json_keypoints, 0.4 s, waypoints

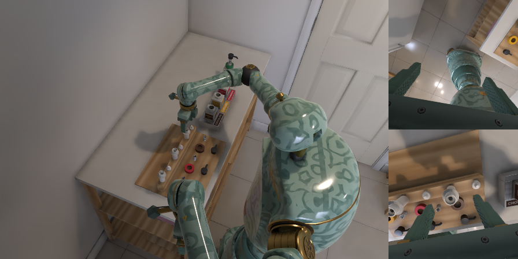R 444 -376 166, 0 0 -100, -24 -97 0, 70. L 351 218 408, 0 0 -100, 0 -100 0, 110. Base. Camera 300 563 1292, 7 -63 -77, -99 -15 3
{"right": {"points": [443.4, -376.4, 285.6, 454.5, -332.8, 165.7, 432.8, -419.7, 165.5]}, "left": {"points": [350.8, 218.5, 528.1, 350.7, 153.4, 408.2, 350.6, 283.4, 408.1]}, "base": [0.0, 0.0, 0.000]}

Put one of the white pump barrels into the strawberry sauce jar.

{"right": {"points": [445.4, -372.1, 276.1, 457.0, -328.1, 156.4, 435.4, -415.1, 155.9]}, "left": {"points": [350.1, 218.0, 528.4, 350.0, 152.9, 408.5, 349.9, 282.9, 408.4]}, "base": [0.0, -0.1, 0.000]}
